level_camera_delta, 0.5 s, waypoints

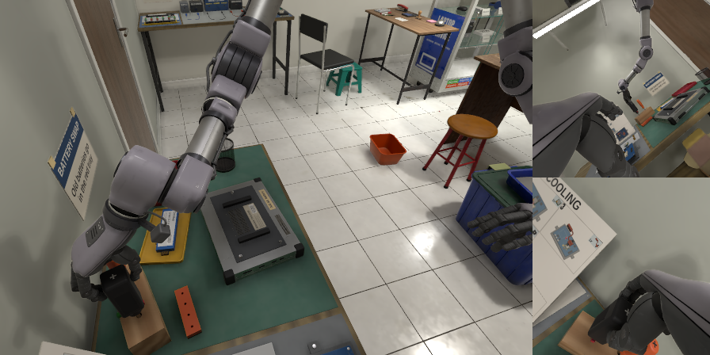R -264 484 266, 0 100 0, -84 0 -54, 40, tips 14 18 124, 23 73 125, 5 73 125, -12 43 56, -28 40 51. L 457 496 374, -68 73 -8, 73 68 9, 96, tips 15 12 123, 26 -105 124, 5 -106 125, -16 -106 122, -40 -102 103. Base. Camera 688, 0 66 75, 100 0 0

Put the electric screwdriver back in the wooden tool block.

R500497500501500501520t501492500i501513500m500512500r500497509l500499506 L500500500t500500500i500500500m500500500 B501500500
